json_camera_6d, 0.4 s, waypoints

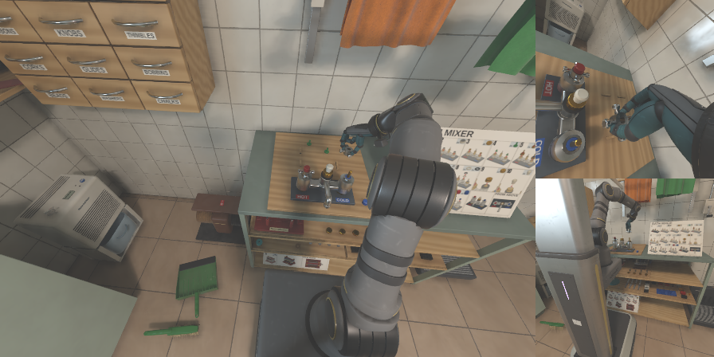R 270 -98 662, 0 64 77, -66 -58 48, 11, tips 13 21 104, 14 52 105, 5 37 55. Base. Camera 1405, 0 -63 -77
{"arm": {"position": [0.270, -0.098, 0.662], "rotation": [-0.753, 0.506, -0.421, -0.658, -0.577, 0.484], "gripper": 0.011, "thumb": [0.013, 0.021, 0.104], "index": [0.014, 0.052, 0.105], "middle": [0.005, 0.037, 0.055]}, "base": [0.000, 0.000, 0.000]}

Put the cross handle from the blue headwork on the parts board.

{"arm": {"position": [0.247, -0.116, 0.763], "rotation": [-0.752, 0.509, -0.418, -0.659, -0.580, 0.479], "gripper": 0.000, "thumb": [0.014, 0.035, 0.101], "index": [0.016, 0.037, 0.100], "middle": [0.005, 0.038, 0.053]}, "base": [0.000, 0.000, 0.000]}
